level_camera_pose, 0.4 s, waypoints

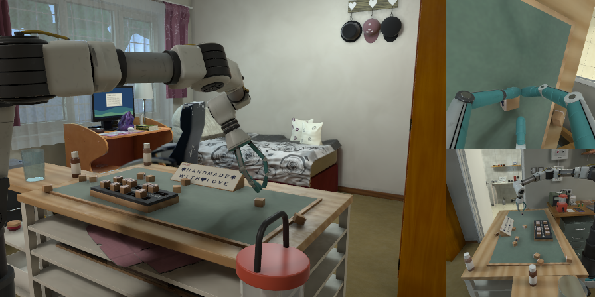R 123 330 1177, 45 87 -20, 51 -44 -74, 26, tips 0 -6 200, 6 4 200, -39 22 199. Base. Camera 398, 0 17 99, 100 0 0
R531582544545587480551456426026t500500500i500500500m500500500 B500500500

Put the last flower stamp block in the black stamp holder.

R531583548568568473536437431026t500501500
